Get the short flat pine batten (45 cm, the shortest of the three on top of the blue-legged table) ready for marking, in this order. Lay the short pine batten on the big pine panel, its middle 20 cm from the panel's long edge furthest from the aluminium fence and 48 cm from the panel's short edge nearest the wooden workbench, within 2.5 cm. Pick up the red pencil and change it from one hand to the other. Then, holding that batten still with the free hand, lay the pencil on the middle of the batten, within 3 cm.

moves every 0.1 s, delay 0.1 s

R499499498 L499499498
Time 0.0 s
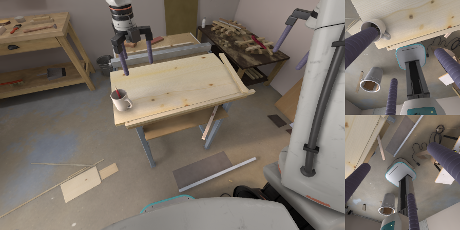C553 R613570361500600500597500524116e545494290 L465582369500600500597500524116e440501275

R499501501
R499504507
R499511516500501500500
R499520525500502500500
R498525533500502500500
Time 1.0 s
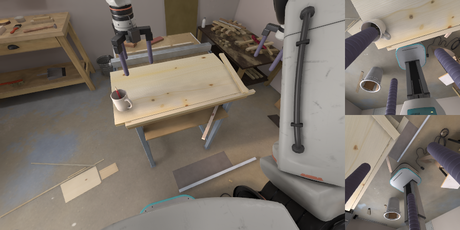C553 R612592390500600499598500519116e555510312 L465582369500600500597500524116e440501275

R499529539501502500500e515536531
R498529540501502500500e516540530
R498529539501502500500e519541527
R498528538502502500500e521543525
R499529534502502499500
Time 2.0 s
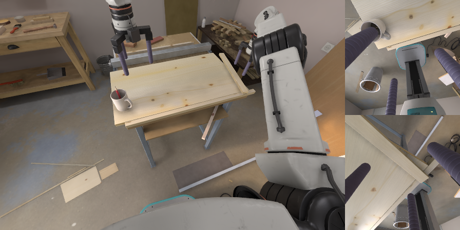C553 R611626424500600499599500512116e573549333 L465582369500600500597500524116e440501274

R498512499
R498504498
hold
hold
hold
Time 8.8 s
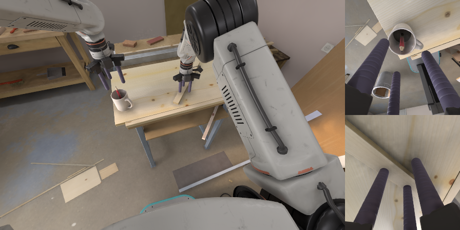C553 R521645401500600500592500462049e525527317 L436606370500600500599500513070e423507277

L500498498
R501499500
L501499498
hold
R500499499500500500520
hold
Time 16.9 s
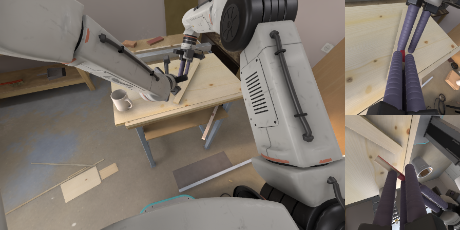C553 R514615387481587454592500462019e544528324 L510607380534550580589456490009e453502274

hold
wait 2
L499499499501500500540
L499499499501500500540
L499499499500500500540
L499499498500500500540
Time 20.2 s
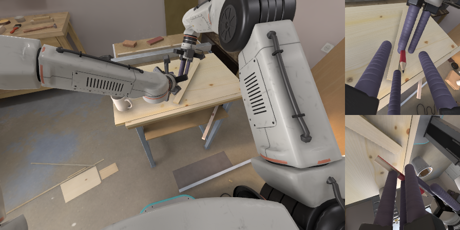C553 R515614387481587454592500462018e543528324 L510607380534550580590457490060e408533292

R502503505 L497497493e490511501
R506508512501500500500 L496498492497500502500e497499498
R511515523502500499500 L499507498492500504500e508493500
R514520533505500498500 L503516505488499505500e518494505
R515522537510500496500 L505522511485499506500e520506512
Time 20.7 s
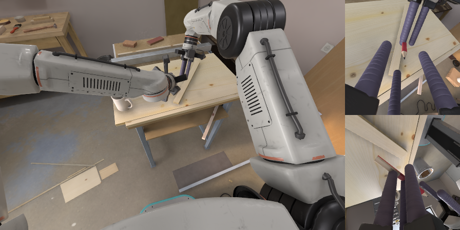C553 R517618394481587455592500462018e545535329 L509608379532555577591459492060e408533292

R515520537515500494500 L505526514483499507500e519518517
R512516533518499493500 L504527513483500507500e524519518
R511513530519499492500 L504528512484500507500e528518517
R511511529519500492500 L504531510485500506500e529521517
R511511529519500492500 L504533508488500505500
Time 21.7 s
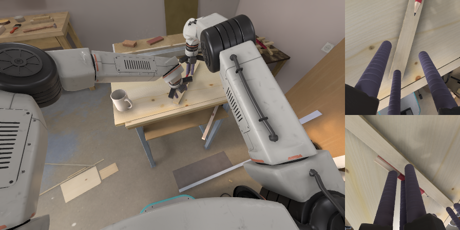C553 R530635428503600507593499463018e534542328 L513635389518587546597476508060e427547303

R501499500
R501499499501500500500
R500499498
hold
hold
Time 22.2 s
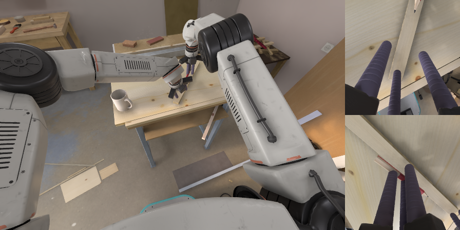C553 R531635429504599509593500463018e534541328 L513635389518587546597476508060e427547303

hold
L498499499
R498499498
L499499498
hold
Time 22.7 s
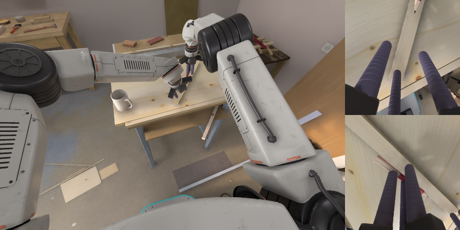C553 R530635429504599509593500463018e534541328 L513635389518587547597476508060e427547303

hold
hold
L499502499
L500506499
L501511499
L501514499500500499500
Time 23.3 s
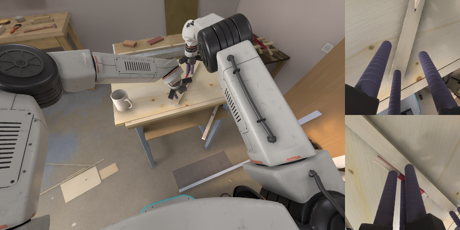C553 R530635429504599509593499463018e534541328 L513638389518587546597476508060e427548304

L500513499
L499508500
L499503499
hold
hold
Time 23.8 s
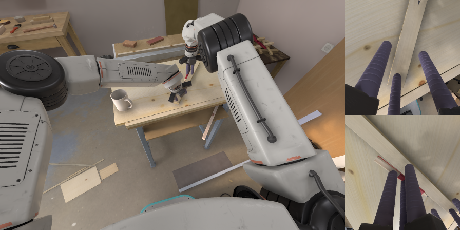C553 R530635429504599509593499463018e534541328 L513643389519587546597475507060e428551305

L499499499500500500477
hold
hold
hold
hold
R500502498 L500499498500500500495
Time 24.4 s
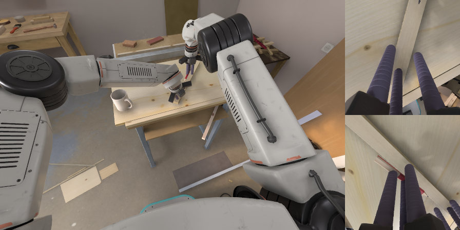C553 R530635429504599509593499463018e534541328 L513643389519587546597475507040e427551305

R501506498
R501509498500501501500
R501510498
R501509498
R501507498500500500500 L499500499
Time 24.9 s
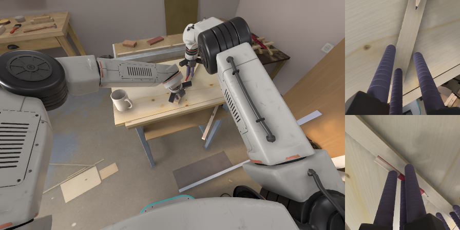C553 R531640429504600509592500462018e534543329 L513643389519587546597475508040e428551305

R501503498
hold
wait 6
R500498498500500500522
hold
hold
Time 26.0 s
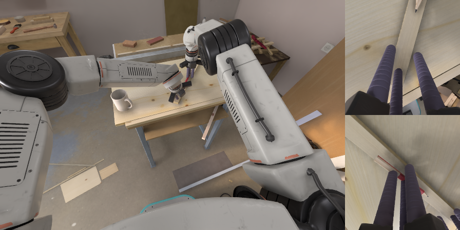C553 R531642429503600509592500462018e535544329 L513643389519587546597475508040e428551305

hold
hold
hold
R499496499
R499490499
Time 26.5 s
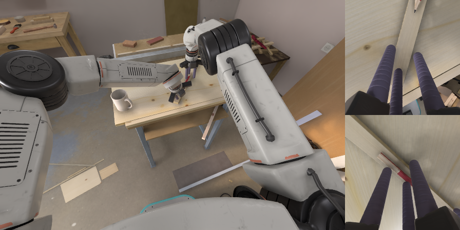C553 R531641429503600509592500462040e535544329 L513643389519587546597475508040e428551305

R500480498
R500468497
R500460496500500500540
R500456495500500500540
R500461495500500500540
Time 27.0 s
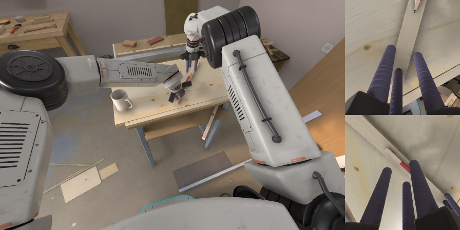C553 R531626428503600509592500462040e536538327 L513643389519587546597475508040e428551305

R500473497500500500540
R500486498499500500540 L499500499500500500516
R499495498499500500535
hold
L500498498
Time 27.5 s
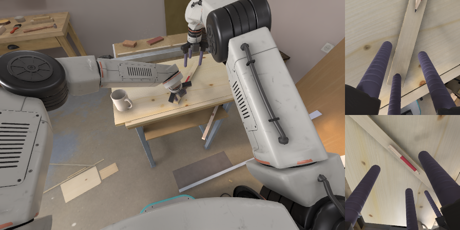C553 R532617428503600509592500462089e537533325 L513643389519587546597475508056e428551305

L500494498
L500488498
L498479496
L496467493
L494460487500500500540
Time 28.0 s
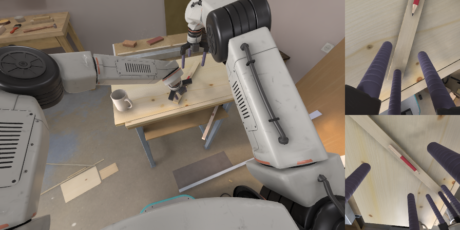C553 R531617427503600509592500462116e537532325 L513637388519587546597475508056e427548304

L492461479500500500540
L492469479500500500540
L494480485500500500540
L497490491500500500540
L498496497500500500519
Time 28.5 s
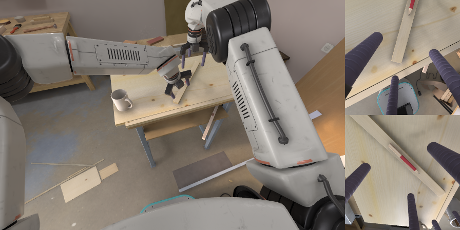C553 R531617428503600509592500462116e537533325 L510620380519586547596475508106e419536298

hold
hold
hold
hold
hold
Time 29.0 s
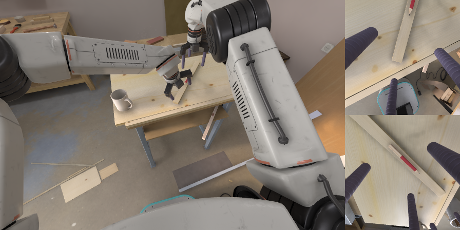C553 R531617428503600509592500462116e537533325 L510620380519586547597475507116e419536298

hold
hold
hold
hold
hold
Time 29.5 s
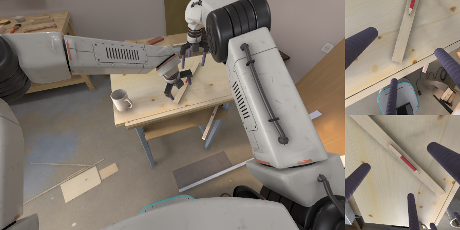C553 R531617428503600509592500462116e537533325 L510620380519586547597475507116e419536298

done
